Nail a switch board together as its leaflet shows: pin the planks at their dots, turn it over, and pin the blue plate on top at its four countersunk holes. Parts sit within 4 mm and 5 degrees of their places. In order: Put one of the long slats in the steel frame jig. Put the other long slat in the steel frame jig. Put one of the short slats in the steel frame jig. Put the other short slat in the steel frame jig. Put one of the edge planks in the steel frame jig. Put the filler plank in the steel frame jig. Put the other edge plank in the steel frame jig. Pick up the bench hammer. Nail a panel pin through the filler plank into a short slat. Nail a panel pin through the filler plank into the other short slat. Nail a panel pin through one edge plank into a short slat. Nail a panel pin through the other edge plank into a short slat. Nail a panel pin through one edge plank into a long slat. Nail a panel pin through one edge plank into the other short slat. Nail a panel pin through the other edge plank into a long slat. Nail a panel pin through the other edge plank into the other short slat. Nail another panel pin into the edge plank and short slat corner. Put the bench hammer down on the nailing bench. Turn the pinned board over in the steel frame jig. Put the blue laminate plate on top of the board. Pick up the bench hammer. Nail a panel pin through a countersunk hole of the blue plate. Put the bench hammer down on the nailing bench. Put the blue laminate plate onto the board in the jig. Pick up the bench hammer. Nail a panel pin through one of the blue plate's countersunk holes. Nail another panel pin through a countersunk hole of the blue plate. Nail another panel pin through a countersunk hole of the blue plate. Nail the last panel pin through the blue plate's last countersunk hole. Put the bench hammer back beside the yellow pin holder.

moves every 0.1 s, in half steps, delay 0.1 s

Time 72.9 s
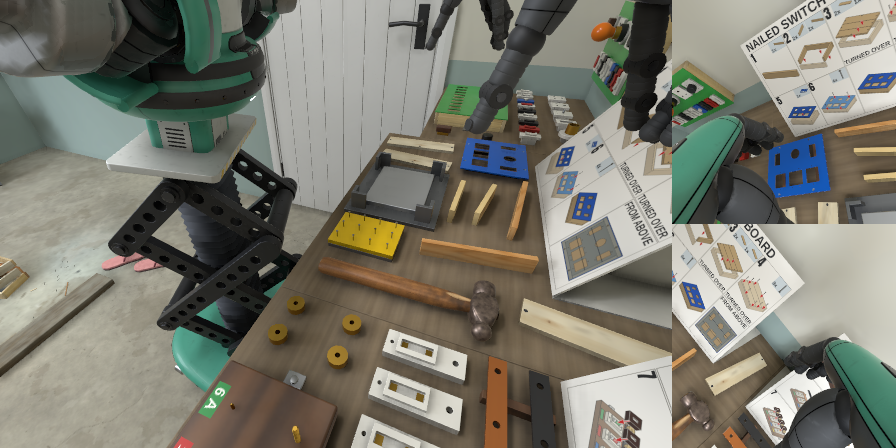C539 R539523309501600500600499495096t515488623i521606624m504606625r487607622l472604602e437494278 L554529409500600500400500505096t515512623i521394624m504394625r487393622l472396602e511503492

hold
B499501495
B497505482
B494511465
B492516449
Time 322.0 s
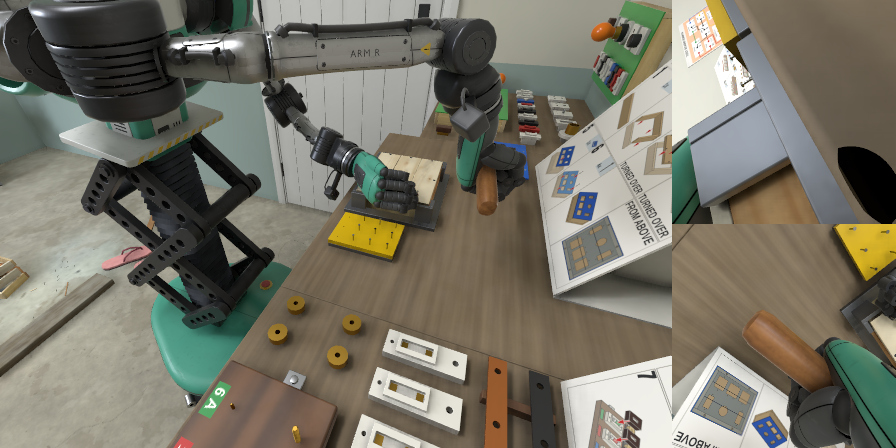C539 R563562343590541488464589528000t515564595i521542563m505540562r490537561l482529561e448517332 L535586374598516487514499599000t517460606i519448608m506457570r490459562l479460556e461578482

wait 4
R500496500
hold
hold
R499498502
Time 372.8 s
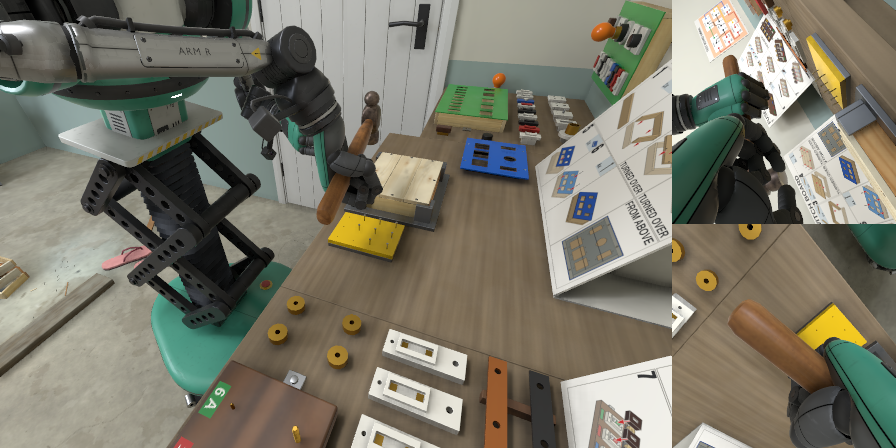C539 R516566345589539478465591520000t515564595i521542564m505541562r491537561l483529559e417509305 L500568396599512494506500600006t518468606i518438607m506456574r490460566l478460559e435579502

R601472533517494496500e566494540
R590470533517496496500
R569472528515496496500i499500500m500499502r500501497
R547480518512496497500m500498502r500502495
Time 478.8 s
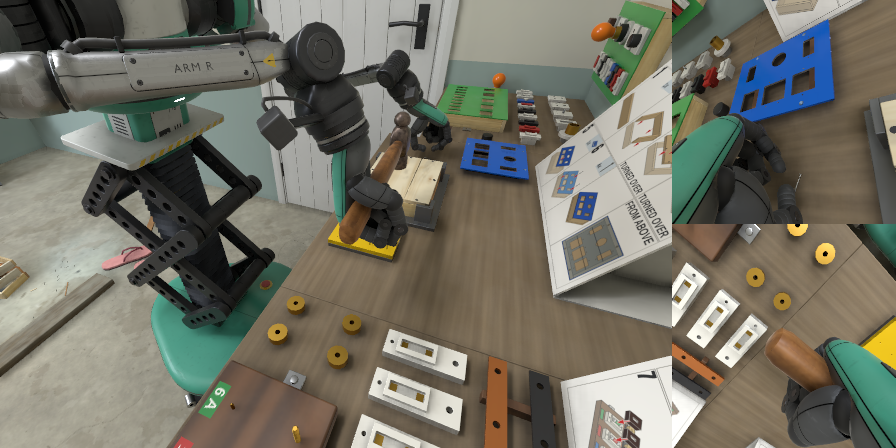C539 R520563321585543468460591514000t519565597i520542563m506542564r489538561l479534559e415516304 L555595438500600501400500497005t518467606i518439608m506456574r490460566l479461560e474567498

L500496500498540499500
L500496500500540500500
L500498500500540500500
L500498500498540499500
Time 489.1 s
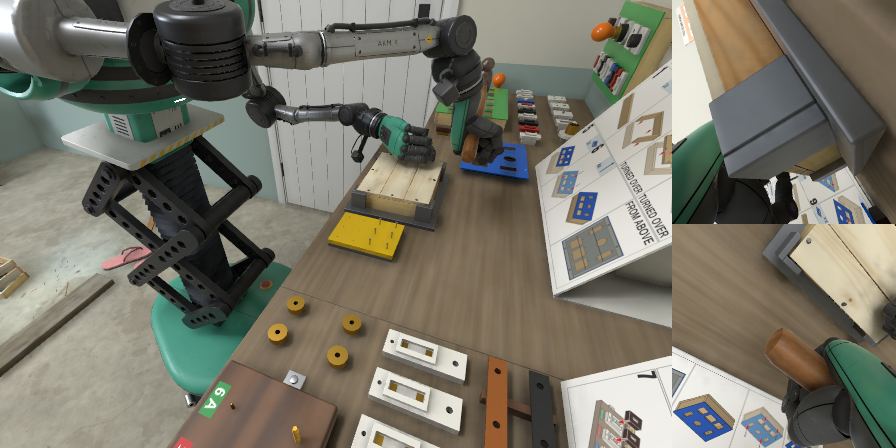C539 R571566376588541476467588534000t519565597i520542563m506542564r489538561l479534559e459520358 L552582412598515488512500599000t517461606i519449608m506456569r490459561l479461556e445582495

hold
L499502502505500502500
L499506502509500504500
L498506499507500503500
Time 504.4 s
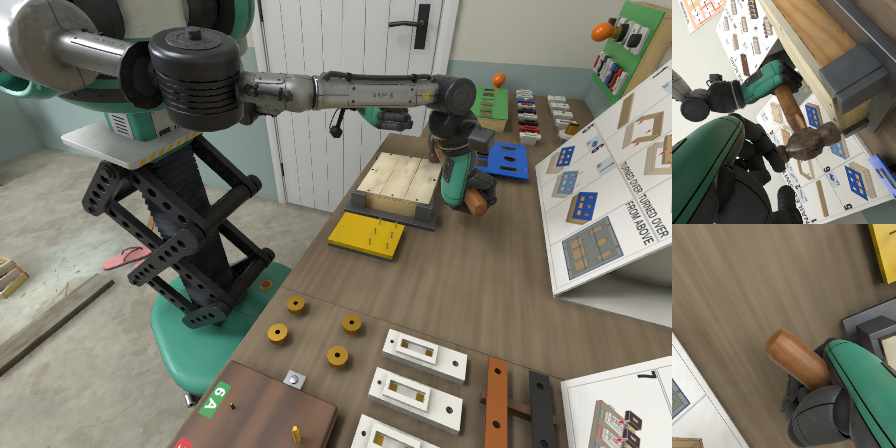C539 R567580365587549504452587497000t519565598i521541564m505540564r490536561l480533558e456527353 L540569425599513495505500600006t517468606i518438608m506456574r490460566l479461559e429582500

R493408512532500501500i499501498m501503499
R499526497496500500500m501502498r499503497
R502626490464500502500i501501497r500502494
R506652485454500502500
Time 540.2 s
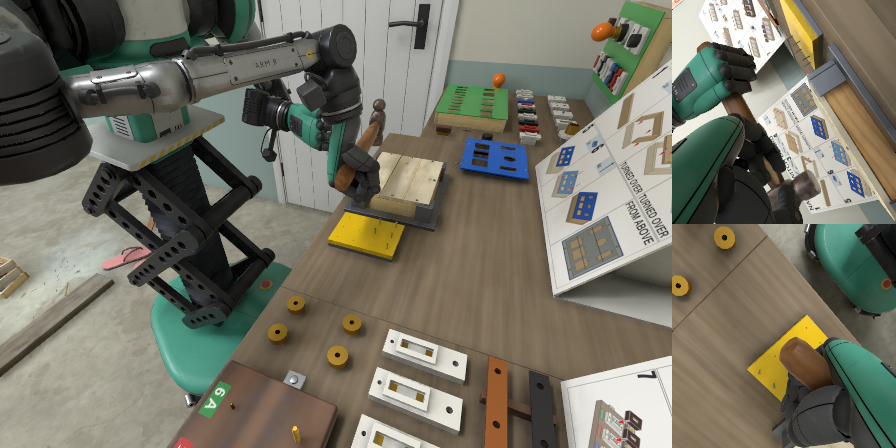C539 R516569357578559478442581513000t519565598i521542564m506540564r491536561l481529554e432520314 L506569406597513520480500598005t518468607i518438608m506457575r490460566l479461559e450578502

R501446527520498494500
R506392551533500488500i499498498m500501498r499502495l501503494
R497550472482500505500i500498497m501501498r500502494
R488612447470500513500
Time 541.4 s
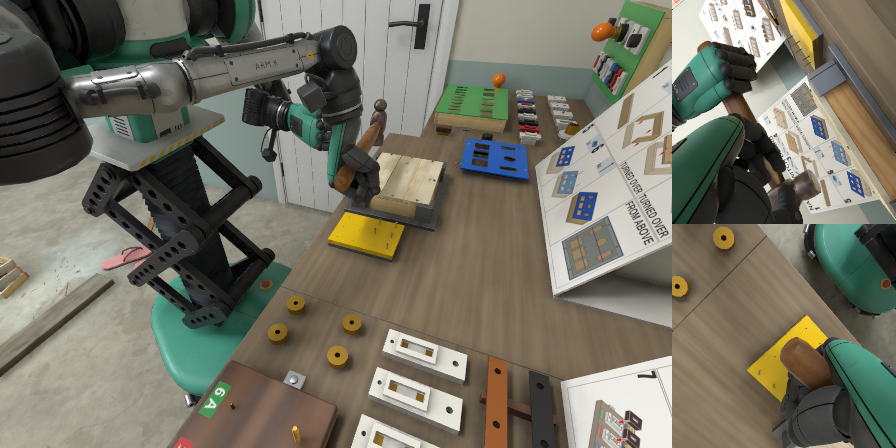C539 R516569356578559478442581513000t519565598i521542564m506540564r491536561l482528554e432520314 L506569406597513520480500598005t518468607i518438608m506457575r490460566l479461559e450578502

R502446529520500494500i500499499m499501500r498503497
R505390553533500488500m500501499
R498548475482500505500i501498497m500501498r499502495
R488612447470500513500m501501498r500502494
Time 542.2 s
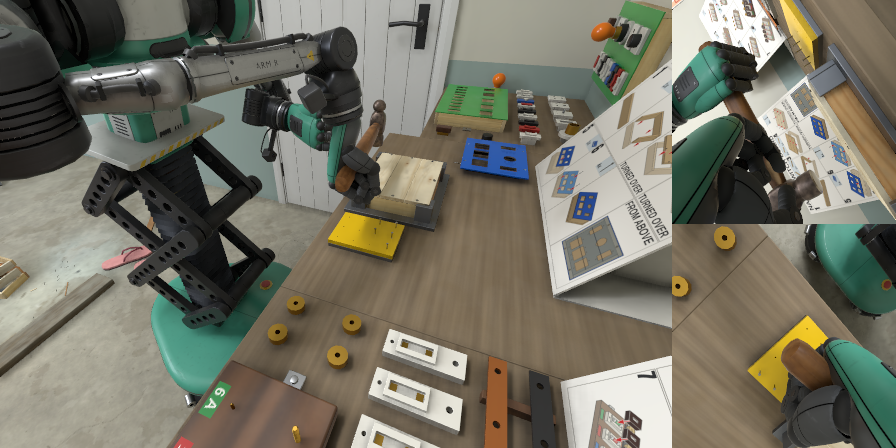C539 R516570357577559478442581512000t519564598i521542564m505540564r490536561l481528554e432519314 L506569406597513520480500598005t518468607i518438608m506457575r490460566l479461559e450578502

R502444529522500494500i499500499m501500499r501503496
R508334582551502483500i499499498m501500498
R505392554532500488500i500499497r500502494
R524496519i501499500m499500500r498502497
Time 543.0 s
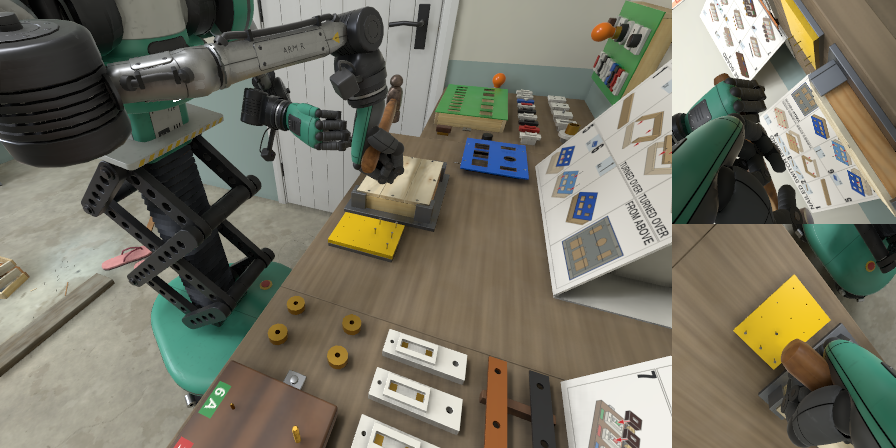C539 R529568365579559485443580519000t519565598i521542564m505540564r490536561l481529554e440521322 L506569406597513520480499598005t518468607i518438608m506457575r490460566l479461559e449578503

R592494549521496492500m501502498r499502494
R556494531516496494500
R526494516513498495500
hold
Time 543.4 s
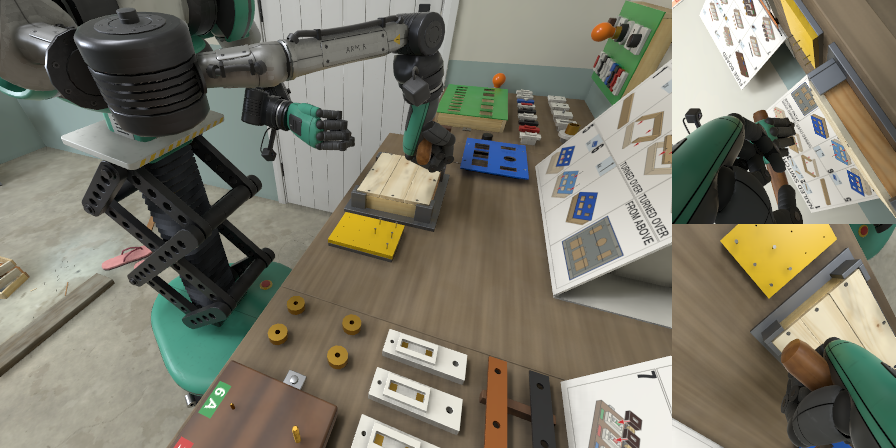C539 R549569375581558493446580526000t519565598i521542563m505541564r490536561l481529554e451522337 L506569407597513520480500598005t518468607i518438608m506457575r490460566l479461559e449578502

Ri499500500m500499500r501503497
hold
Ri499500499r501503497
Rm501500498r501503496
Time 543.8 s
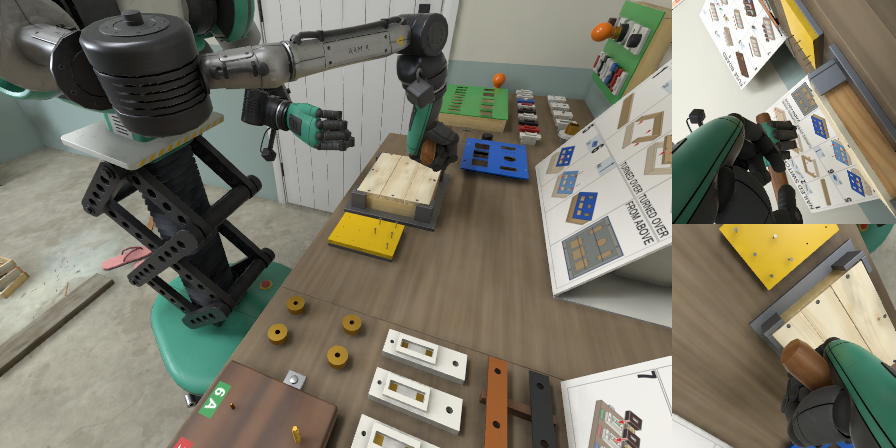C539 R550568375582556495447580527000t519565598i520542564m505540564r491536561l482529554e451522337 L506569407597513520480500598005t518468607i518438608m506457575r490460566l479461559e449578503

Ri500499498r500502495
R499496502i501498498r499502494
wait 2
R497496501
hold
L500500496t500498500i500502500
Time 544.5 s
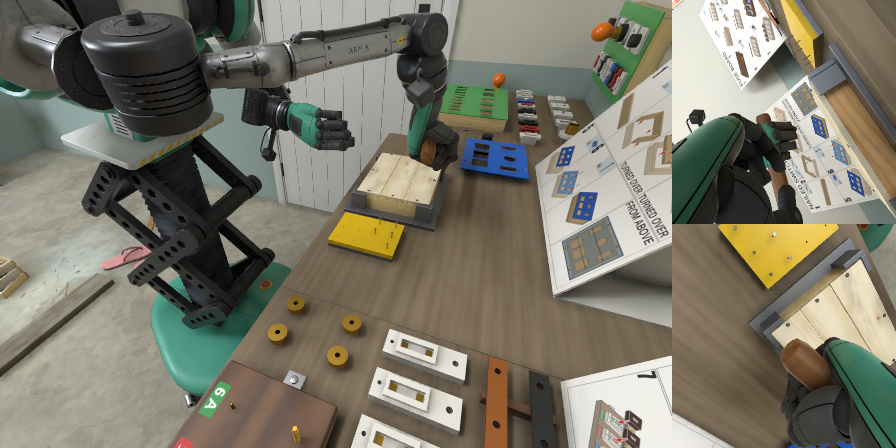C539 R550568375582556495447580527000t519564598i521542563m506540564r491536561l482529554e451522338 L506569407597513520480500598005t518468607i518438608m506457575r490460566l479461559e449578503

R497496492504500502500 L502502475501502498500t500498499i500502499m500500499r500500499l500500499
R495496482501502503500 L506504450500508500500i500502500m500499500r500500501l500500501
R492496473498504504500 L510508422500512500500t500499499i500502499m500500499r500500499l500500499e522514444
R491496466497506503500 L514510403500516500500m500500498r500500498l500499498e528512431
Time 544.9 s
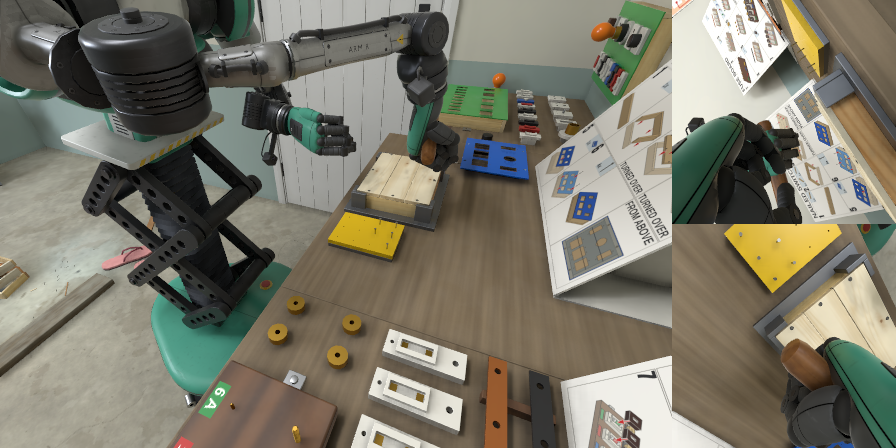C539 R550568373582557493446580526000t519564598i521542563m506540564r491536561l482529554e451522337 L507570400598513517483500599002t518466606i518440608m506457574r490460566l479461559e450579498

R490496458494508504500 L515512395500518500500t500500501i500500499m500500501r500500501l501500500e528510425
R490496454494510504500 L515512395499518502500i500499501m500500501r500500501l500500501e528506427
R490496454494508504500 L515514395499518502500i500499501
R491496457494508504500 L514516397497520501500
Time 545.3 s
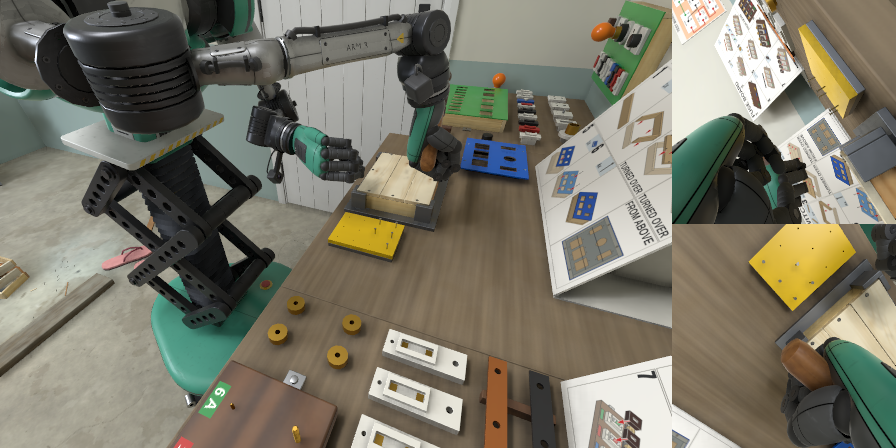C539 R548568364580558484446581522000t519564598i521542563m506540564r491536561l482529554e450520335 L510572379599513506494499600002t518465607i518440608m506457574r490460566l479461559e456581483

R491498461494506504500 L513530405498518499500
R491496466497506503500 L511548420500514500500
R493496471499506502500 L506568450499510502500
R493494475499506502500 L502574481
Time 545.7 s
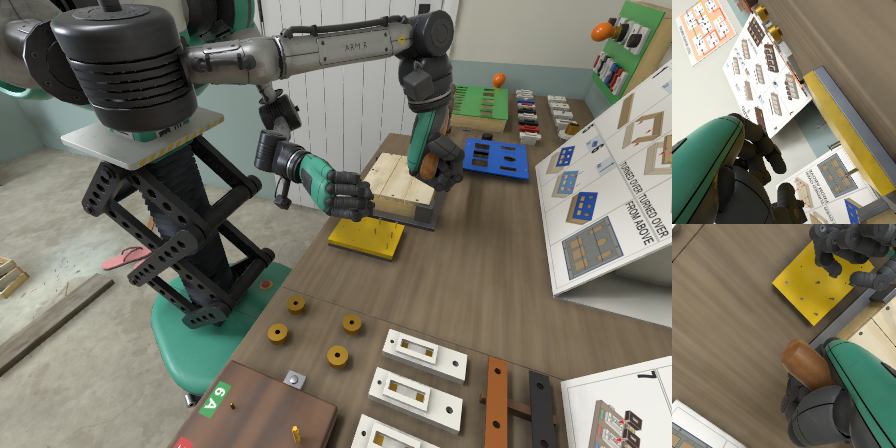C539 R547568356578558476445581518000t519564598i521542563m506540564r491536561l482529554e449519333 L513580360599513496504500600002t518466607i518440608m506457574r490460566l478461559e459581470

R495496482 L498564499
R494496489502502501500 L498544504
L499522502
R497498497
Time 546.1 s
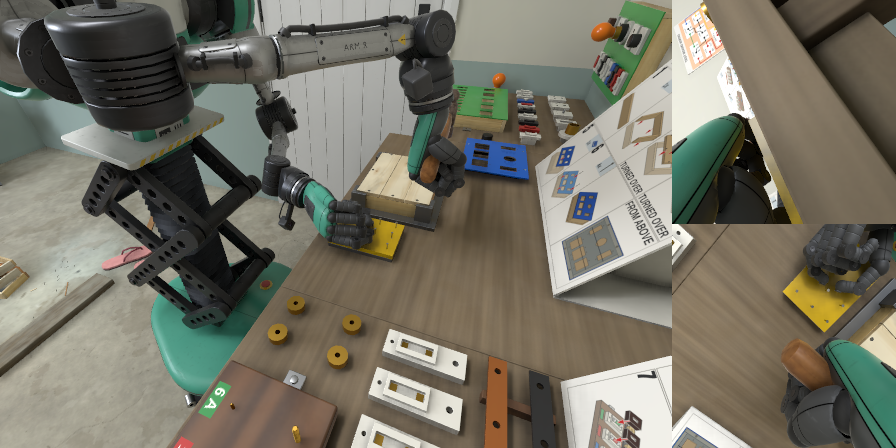C539 R546568352576558472444581516000t519564598i521542563m506540564r491536561l482529554e449519332 L513591359599513495505500600002t518466607i518440608m506457574r490460566l478461559e456582469

hold
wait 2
L503500499
L506502496
R499496502507500499500 L508500497
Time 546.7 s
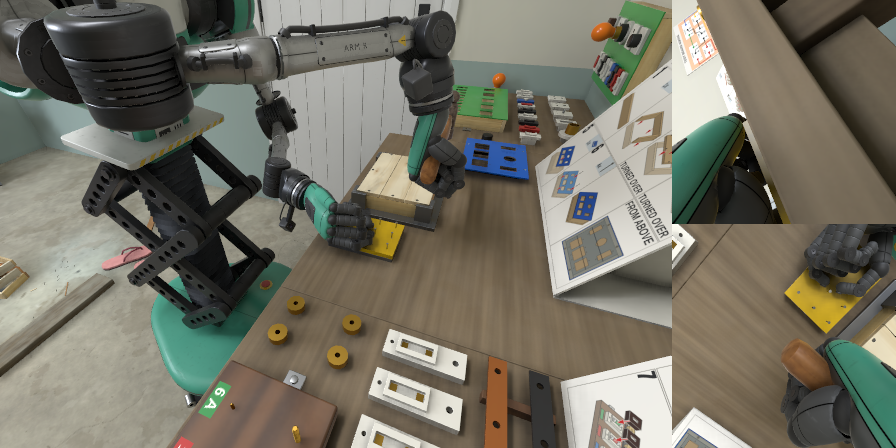C539 R546568352576558472444581516000t519564598i521542563m506540564r491536561l482529554e449519332 L513592359599513495505500600002t518466607i518440608m506457574r490460566l478461559e456582469

L505500498
hold
R497496501
L500498500
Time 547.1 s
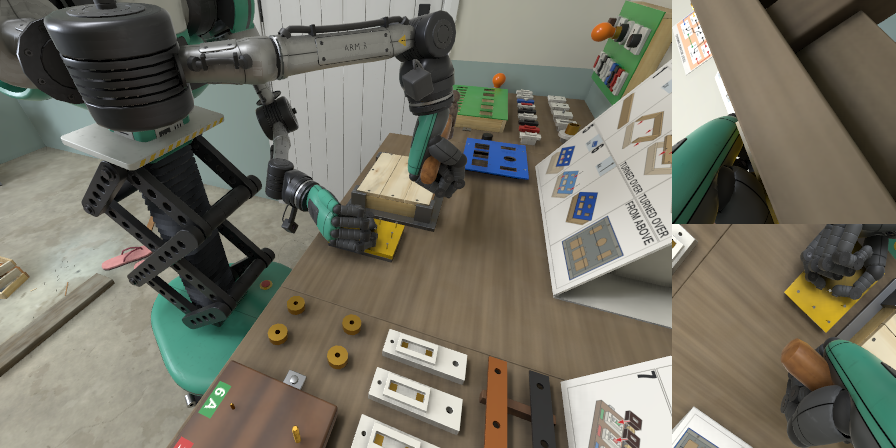C539 R546568352576558472444581516000t519564598i521542563m506540564r491536561l482529554e449519333 L514592359599514495505500600002t518466607i518440608m506457574r490460566l478461559e457582469

Lt500500499
hold
hold
L500498500
L502500501
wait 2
Lt500501500
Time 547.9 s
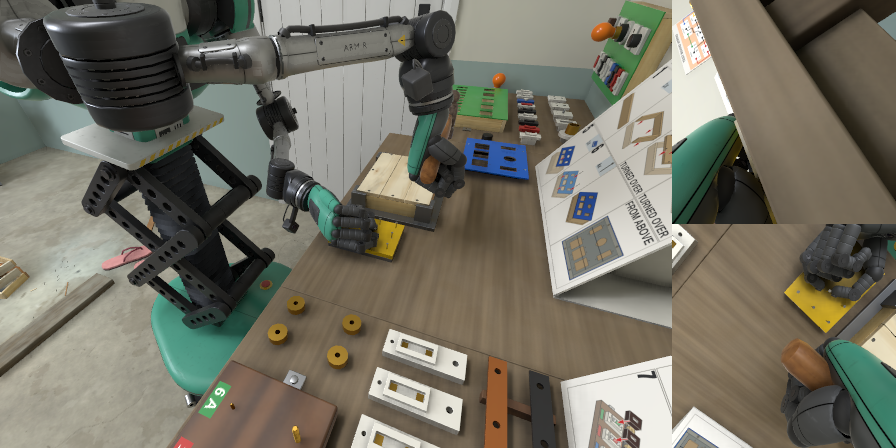C539 R546568352576558472444581516000t519564598i521542563m506540564r491536561l482529554e449519332 L515592358599514495505500600002t517466606i518440608m506457574r490460566l478461559e457582469

hold
Lt500498501i500503500
Lt500496501i500505500
Lt500496500i500505499
Lt500497500i501506500
Li501505500
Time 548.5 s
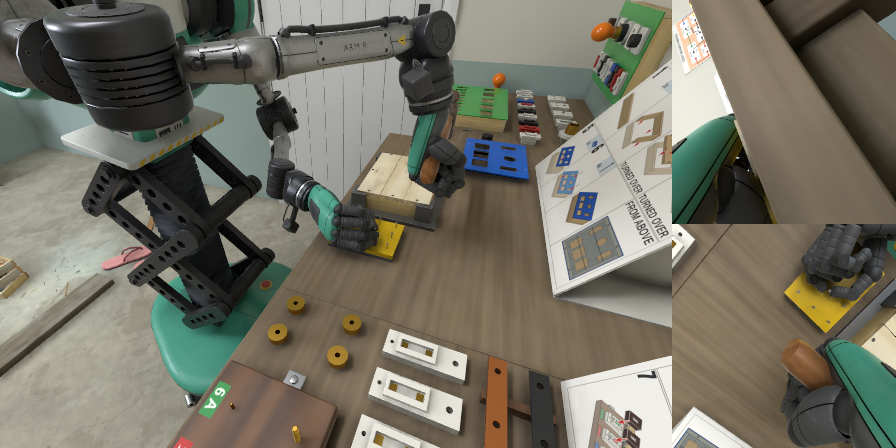C539 R546568352576558472444581516000t519564598i521542563m506540564r491536561l482529554e449519332 L515592359599514495505500600000t517463607i519444608m506457574r490460566l478461559e457582469

Lt500498500
Lt500496499
Lt500500499i500502499m500500499
Li500502498m500500498r500500498l501500499
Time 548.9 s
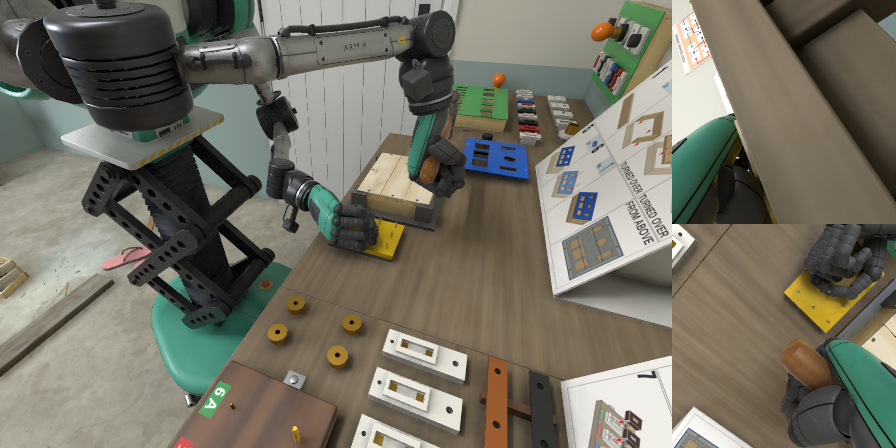C539 R546568352576558472444581516000t519564598i521542563m506540564r491536561l482529554e449519332 L515592359599514494506500600000t517461607i519448609m506457574r490460566l478461559e457582469

Ll501500498
Lt500499500i500502499m500500498r500499498
hold
R499496506507500499500 L497496501
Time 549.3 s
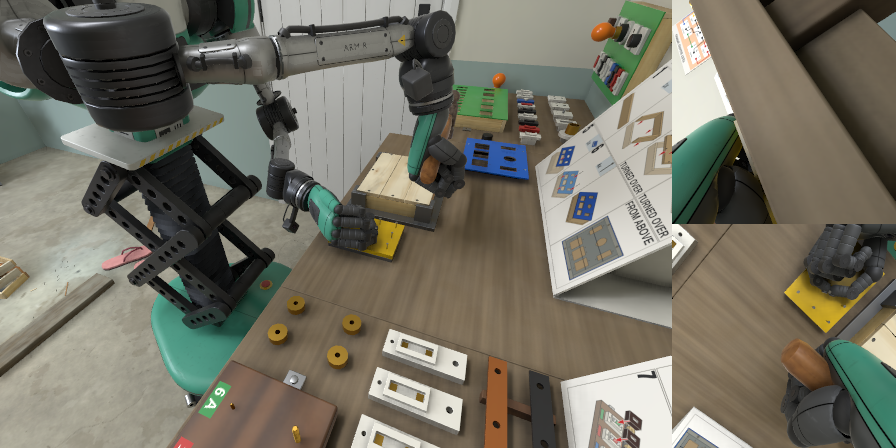C539 R546568352576558472444581516000t519564598i521542563m506540564r491536561l482529554e449519332 L515592358599514495506500600000t517462606i519449607m506457572r490460564l479461558e457582469

R503496514 L497492501
R507496525510498498500 L497486501
R512496533512496497500 L499480502t500498499m500500499r500500499l500499499
R515496541514496497500 L498462504
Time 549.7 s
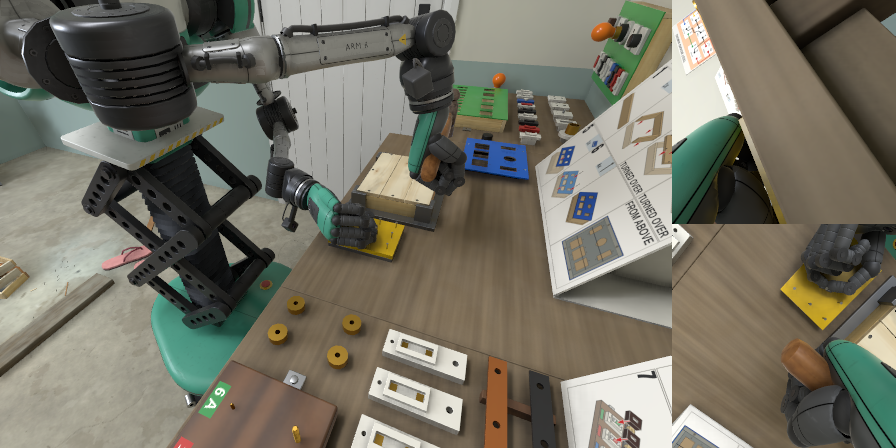C539 R547568354577558473445582517000t519564598i521542563m506540564r491536561l482529554e450519334 L515591359599514495505500600000t517461606i519449608m507457571r490459563l479461557e457582469

R517496547515496496500 L498438505i500502499e519492506
R519494552515494496500 L502434529500506500500
R519494552515494496500 L511454564502514501500
R519494552515496496500e517496531 L522476595502518501500
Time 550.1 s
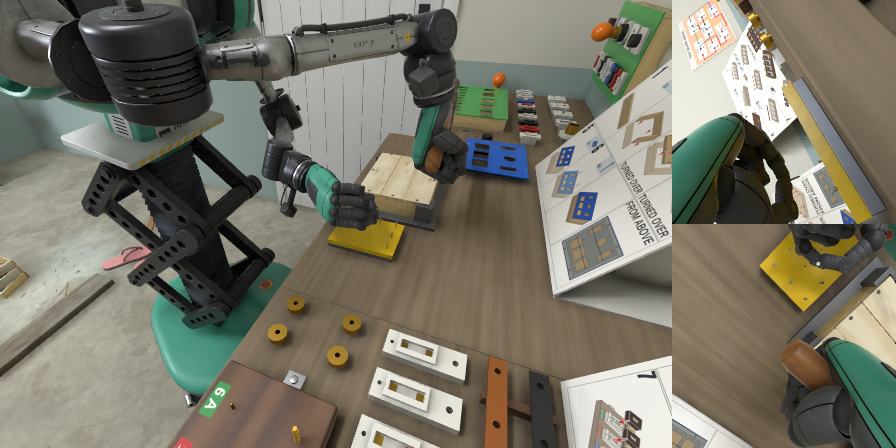C539 R550568363579558478446582520000t519564598i521542563m506540564r491536561l482529554e452520339 L515581361599513493507500600000t517461606i519449608m507457570r490459563l479460557e460580471

R518496554515496496500e517496531 L525488607500522500500
R516494553515494496500e517498531 L526494610500522500500
R515498550514494497500e517506531 L524500609500522500500
R518494549515494496500e516504533 L527498608500522500500
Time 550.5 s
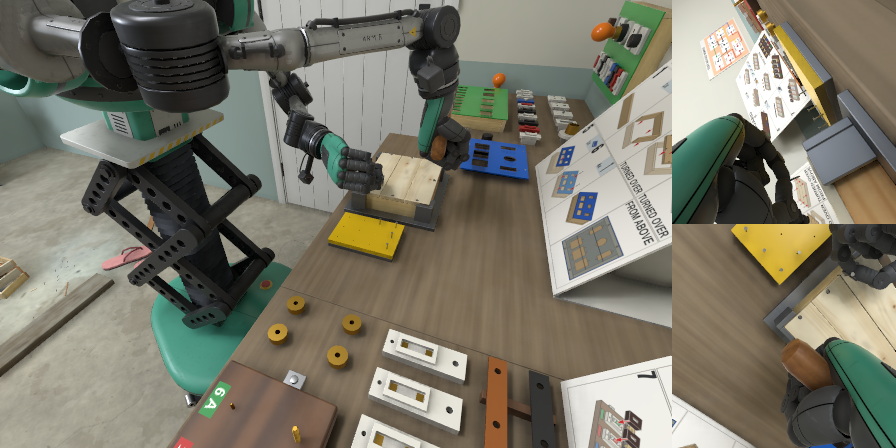C539 R555568374581557484447582523000t519564598i521542563m506540564r491536561l482529554e455519346 L519578380597514479521500598000t517461606i519449608m507457570r490459563l479460557e466572497

R519496547515496496500e514506532 L526500610500522500500
R515494546515496496500e512504532 L528496610500522500500
R511498540514496497500e512500527 L524498609500522500500
R511496535512496497500e511494525 L524498600500522500500
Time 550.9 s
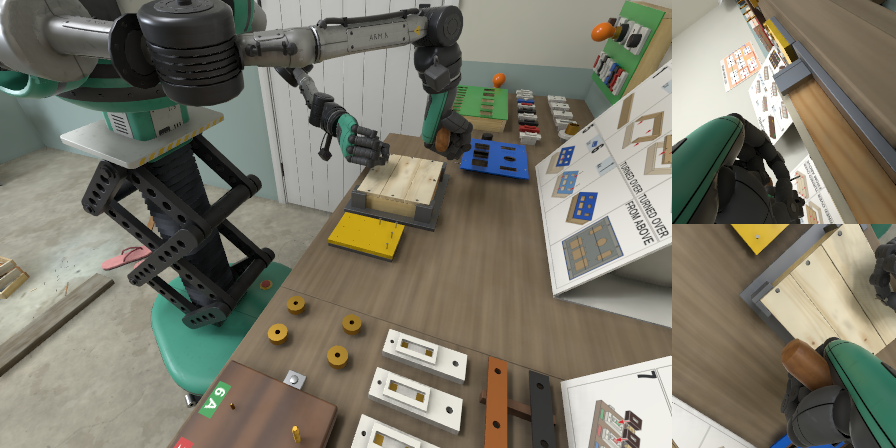C539 R559568384582556490448581526000t519564598i521542563m506540564r491536561l482529554e458520354 L525578401592514465536500593000t517461606i519449608m507457570r490459563l479460557e464557521

R508498527512496499500e511494520 L521508588502518501500
R507494523e508496517 L517514566502512501500
R506494516510498498500e508498512 L509522539500506500500
R503496512e506502507 L504524515
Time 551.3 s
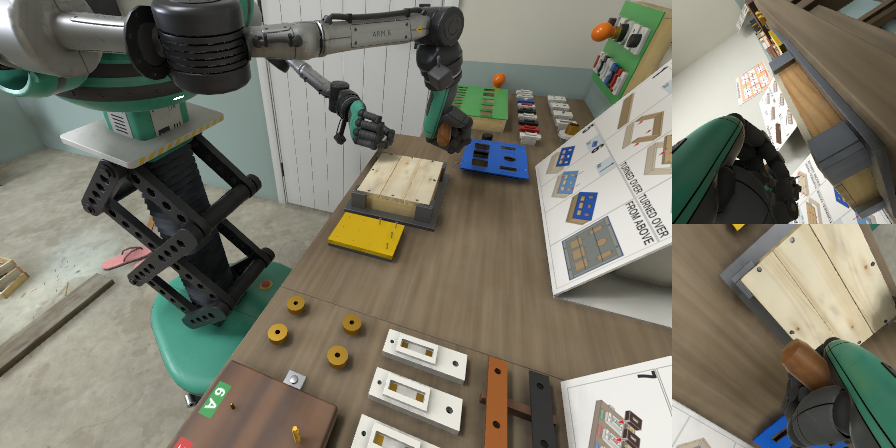C539 R561568390583556494448581527000t519564598i521542563m506540564r491536561l482529554e459518359 L529578418587515453548500588000t517461606i519449608m507457570r490459563l479460557e454551531

Re503502499
hold
hold
hold
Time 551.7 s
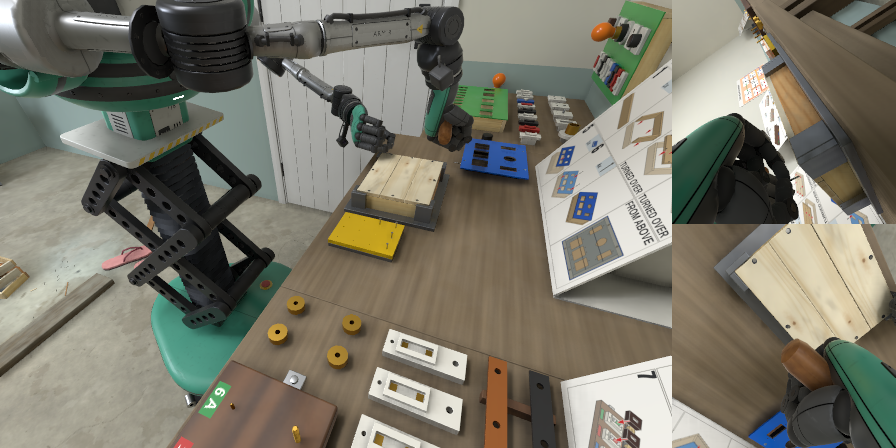C539 R562568392583555495448581528000t519564598i521542563m506540564r491536561l482529554e459518360 L529581420586515452549500587000t517461606i519449608m507457570r490459563l479460557e451554530

R498496499506500501500
hold
L498502499498500504500
L500506500493500510500m500500499r500500499
L500508500493500512500l500500499
hold
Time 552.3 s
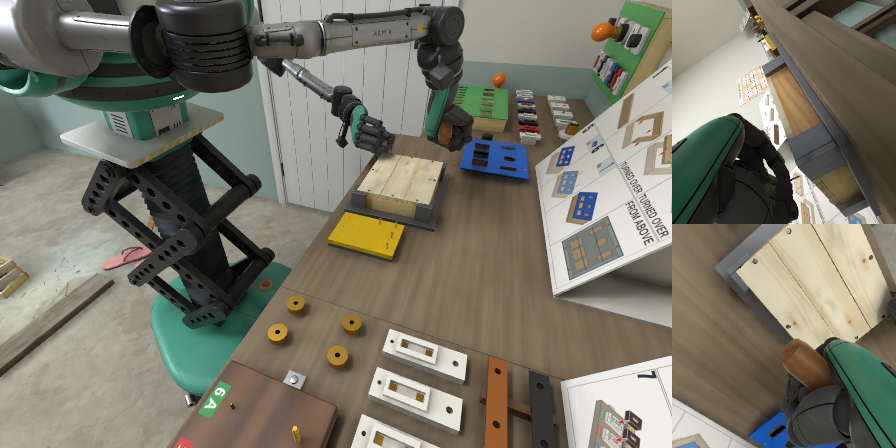C539 R562567392583555495448581528000t519564598i521542563m506540564r491536561l482529554e459518360 L529582420586517452548503587000t517461606i519449608m507457570r490459562l479460557e451555530

L498504499
L498504499
L498506499
R497498501 L500506500
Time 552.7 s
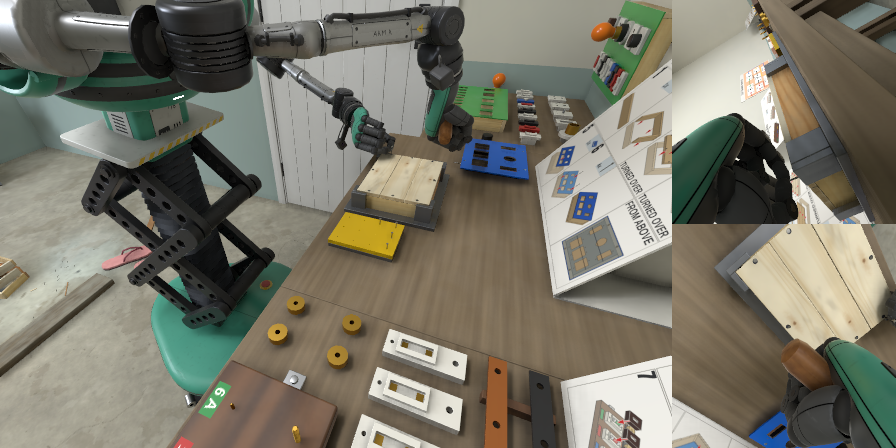C539 R562567392583555495448581528000t519564598i521542563m506540564r491536561l482529554e459518360 L529583420585518451548506587000t517461606i519449608m507457570r490459562l479460556e450556529

L500506500
L498508499
L498510499
L498510499
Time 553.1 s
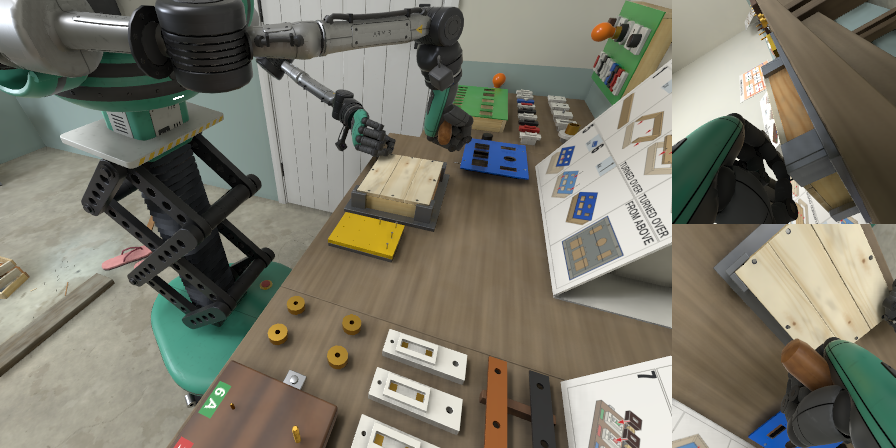C539 R562568392583555495448581528000t519564598i521542563m506540564r491536561l482529554e459518360 L529585420585518451548506587000t517461606i519449608m507457570r490459562l479460556e450557529

L500508500
hold
hold
hold
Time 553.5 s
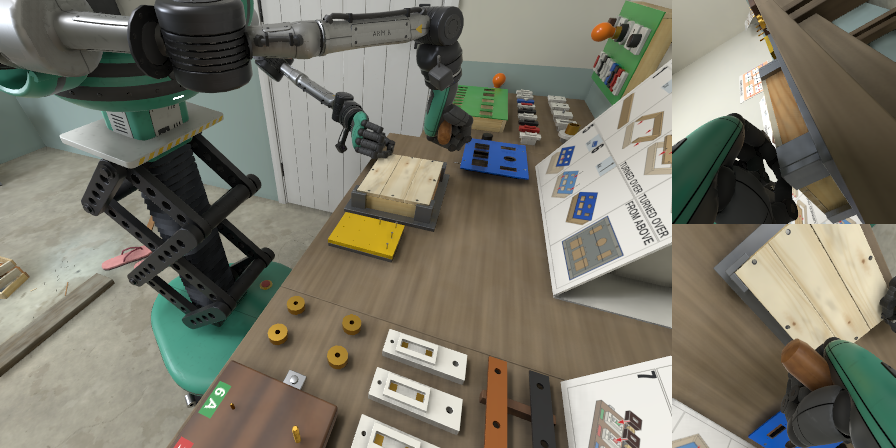C539 R562567392583555495448581528000t519564598i521542563m506540564r491536561l482529554e459518360 L529586420585518451548506587000t517461606i519449608m507457570r490459562l479460556e450557528

R468490484500502504500
R435484465495506507500
R405478448490510507500
R394478443488512508500e467476396
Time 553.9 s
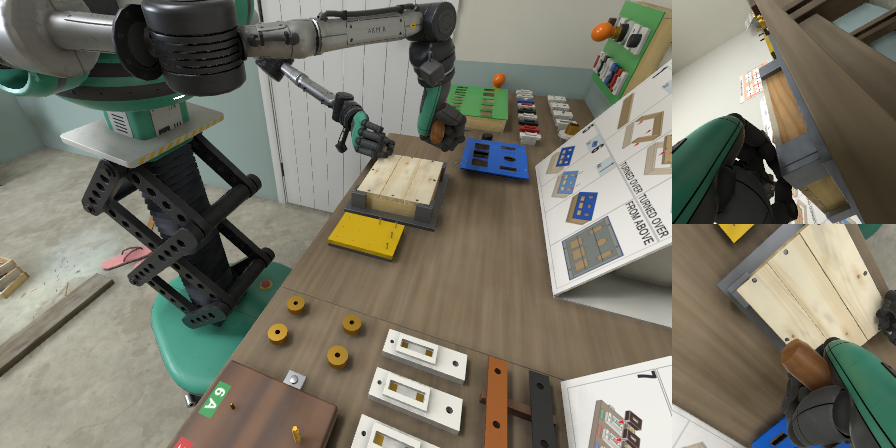C539 R556566389582556491447581526000t519564598i521542563m506540564r491536561l482529554e457518352 L529586420585518451549506587000t517461606i519449608m507457570r490459562l479460556e450557528

R388476442485512509500
R393478445487512510500
R408478451490510509500
R428482460492510508500
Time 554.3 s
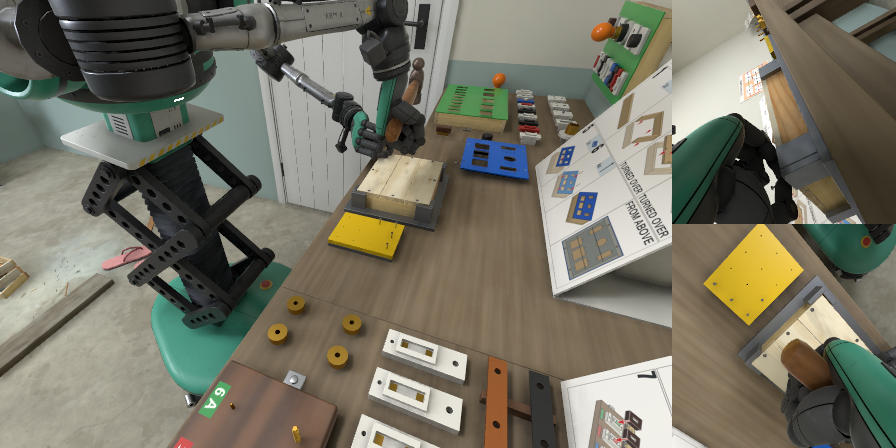C539 R534562377579558477446582519000t519564598i521542563m506540564r491536561l482529554e449513333 L529586420585518451549506587000t517461606i519449608m507457570r490459562l479460556e450558528

R458490477
R484512491
R491604490
R489668486e493572495
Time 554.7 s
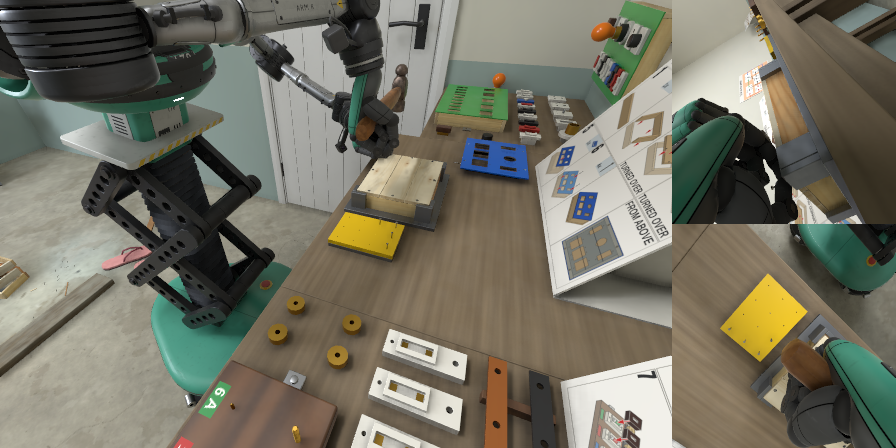C539 R524561372576558471444581516000t519564598i521542563m506540564r491536561l482529554e445512327 L529586420585518451548506587000t517461606i519449608m507457570r490459562l479460556e450558528

R493554495
R508376512
R507358514
R508446512
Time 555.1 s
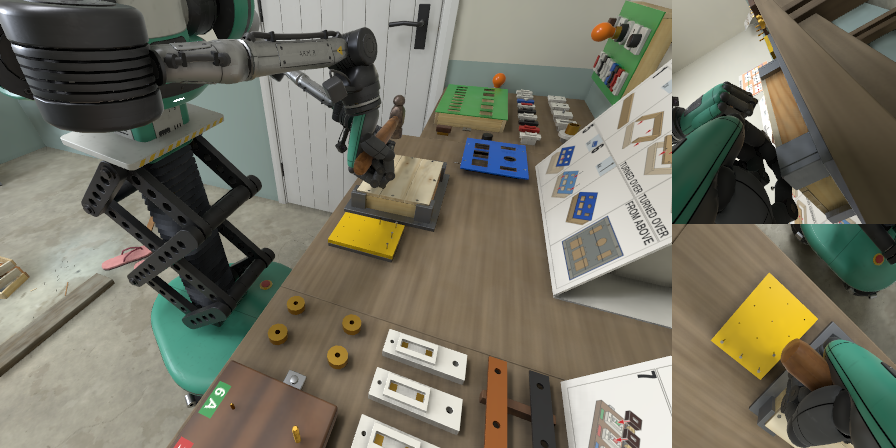C539 R524569371576558470444581516000t519564598i521542563m506540564r491536561l482529554e445515327 L529586420585519451548506587000t517461606i519449608m507457570r490459562l479460556e450557528

R543512521513496499500
R586514542520492494500
R610512557526488492500
R612510562526488492500
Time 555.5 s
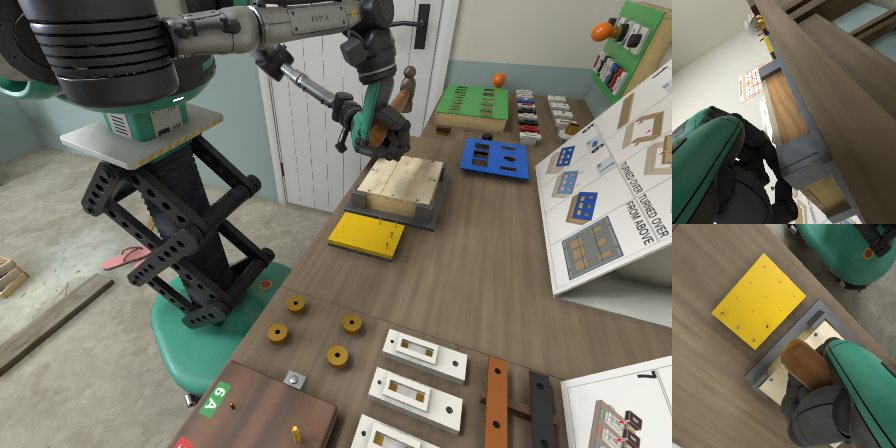C539 R532564376577559475444581519000t519564598i521542563m506540564r491536561l482529554e449514332 L529586420585518451548506587000t517461606i519449608m507457569r490459562l479460556e450558528

R607510560526488492500
R599508554526488492500
R577506543521490492500
R556502531518492493500
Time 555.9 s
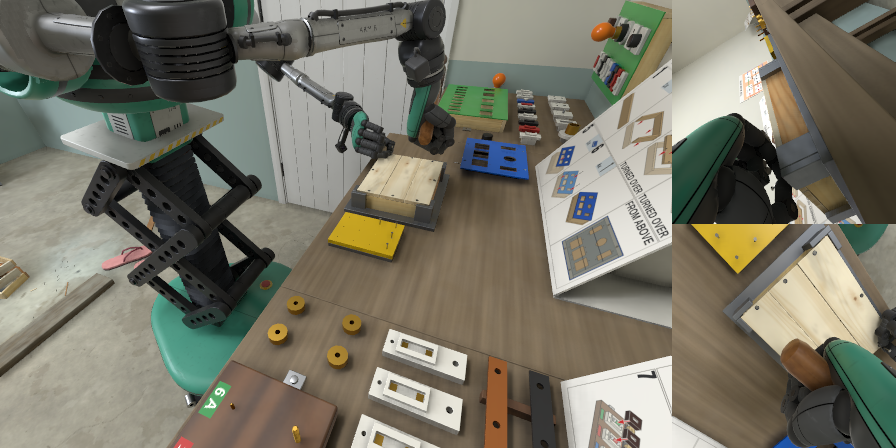C539 R554567388581558489446580525000t519564598i521542563m506540564r491536561l482529554e457518352 L529586420585518451548506587000t517461606i519449608m507457570r490459562l479460556e450558528

R530500517
hold
hold
hold
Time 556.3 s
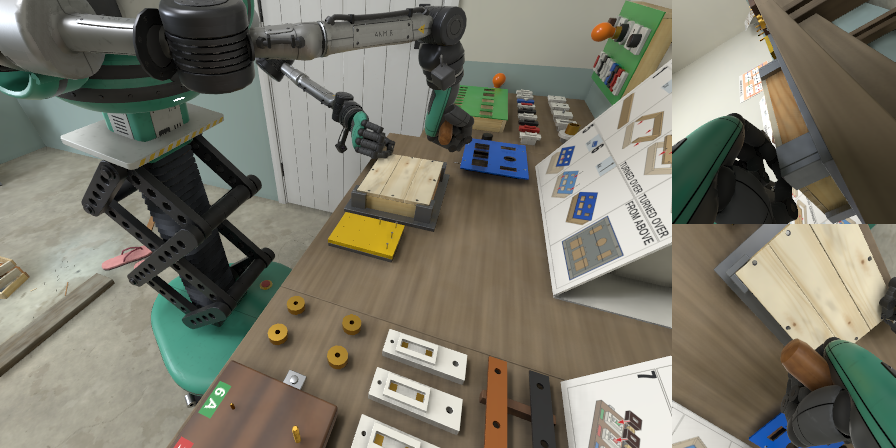C539 R562568392583556495447580528000t519564598i521542563m506540564r491536561l482529554e459519361 L529586420585518451548506587000t517461606i519449608m507457570r490459562l479460556e450558528

hold
hold
hold
R500498500
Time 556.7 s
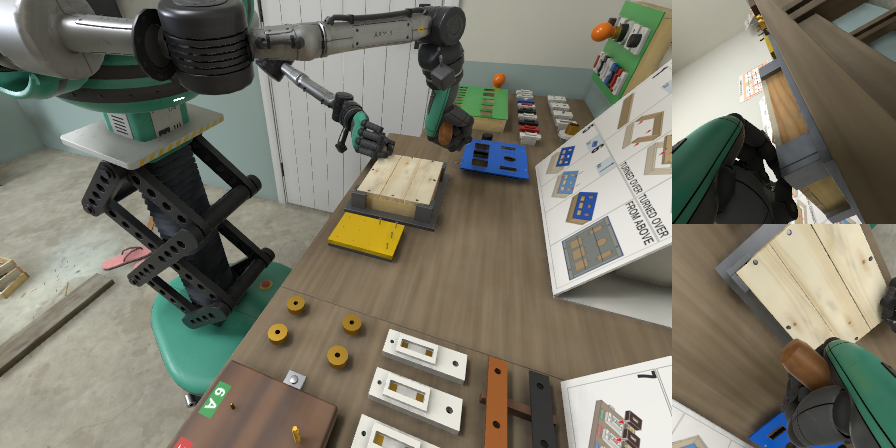C539 R562568392583556495447580528000t519564598i521542563m506540564r491536561l482529554e459519361 L529586420585518451548506587000t517461606i519449608m507457570r490459562l479460556e450558528

hold
R500498500
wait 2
R468492484499504502500e496490450
R433484469494508504500e484484408 L500506500
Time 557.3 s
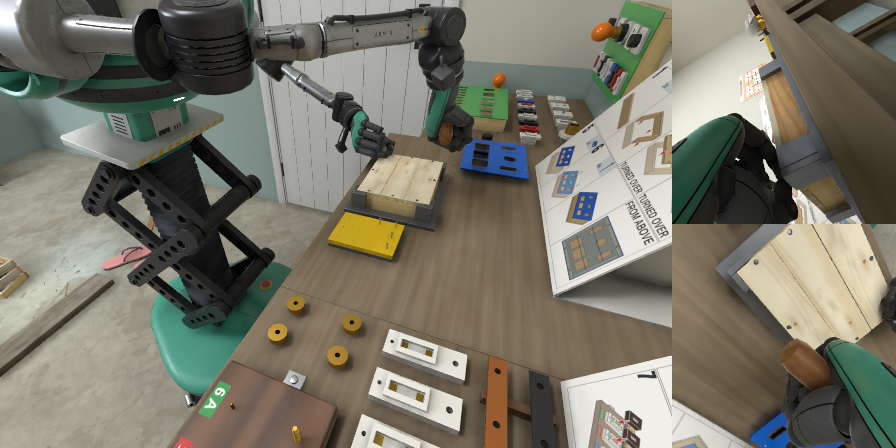C539 R562568392583556495447580528000t519564598i521542563m506540564r491536561l482529554e459519361 L529586420585518451548506587000t517461606i519449608m507457570r490459562l479460556e450558528

R403478451489510506500
R392476446488510508500
R389476445485512509500
R394476447488514508500
